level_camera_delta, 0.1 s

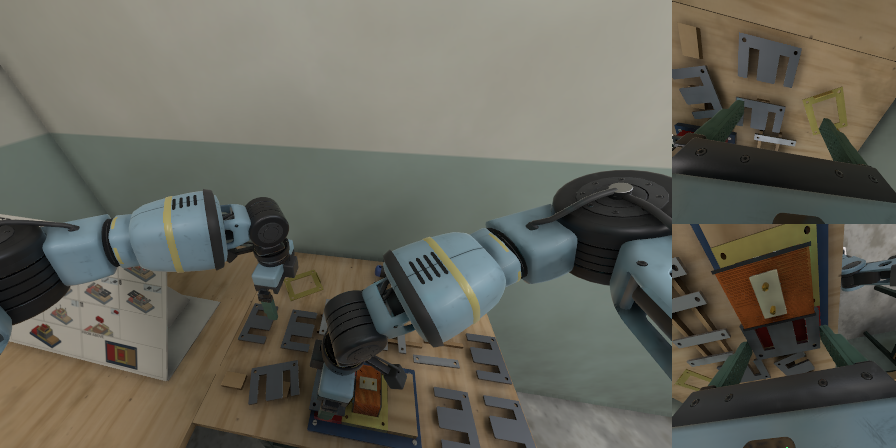R -11 509 174, -17 99 4, -16 1 -99, 95. L -127 471 343, 0 100 0, 16 0 99, 106. Head 0 38. Camera 564, 0 62 79, 100 0 0

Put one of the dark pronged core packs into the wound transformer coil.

R504503498500500500490 L500500500
